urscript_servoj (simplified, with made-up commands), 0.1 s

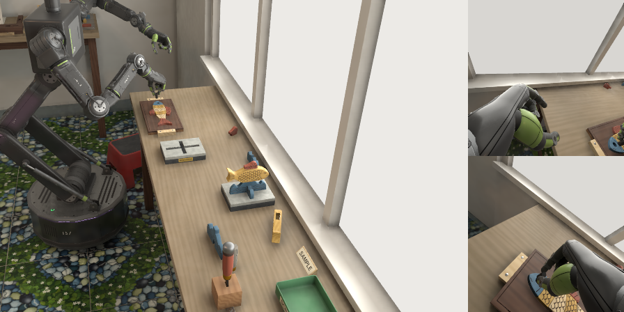R joints 35 14 -48 109 26 -83 35, 448 28 83, -6 13 -99, 90 43 0, 1, tips 16 35 125, 16 57 126, 6 44 68, -9 41 60, -21 40 54. L joints 44 92 -62 117 90 -17 52, 453 308 189, 19 -71 -68, -97 -25 0, 34, tips 15 -13 125, 15 -81 125, 6 -43 74, -10 -40 66, -21 -39 59. Torso joints 377. Base. Camera 740 -2136 1105, 4 84 -54, 100 -2 4
right: servoj([0.6140, 0.2459, -0.8411, 1.8993, 0.4451, -1.4546, 0.6037])
right: rq_move(253)
right: set_thumb([0.016, 0.035, 0.125])
right: set_index([0.016, 0.057, 0.126])
right: set_middle([0.006, 0.044, 0.068])
right: set_ring([-0.009, 0.041, 0.060])
right: set_little([-0.021, 0.040, 0.054])
left: servoj([0.7728, 1.5994, -1.0808, 2.0455, 1.5787, -0.2918, 0.9108])
left: rq_move(166)
left: set_thumb([0.015, -0.013, 0.125])
left: set_index([0.015, -0.081, 0.125])
left: set_middle([0.006, -0.043, 0.074])
left: set_ring([-0.010, -0.040, 0.066])
left: set_little([-0.021, -0.039, 0.059])
set_torso([0.377])
set_base([0.000, 0.000, 0.0000])

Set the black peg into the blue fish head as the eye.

right: servoj([0.6138, 0.2469, -0.8443, 1.8959, 0.4397, -1.4510, 0.6015])
right: rq_move(255)
right: set_thumb([0.016, 0.042, 0.123])
right: set_index([0.017, 0.051, 0.124])
right: set_ring([-0.010, 0.041, 0.060])
left: rq_move(165)
left: set_little([-0.021, -0.039, 0.060])
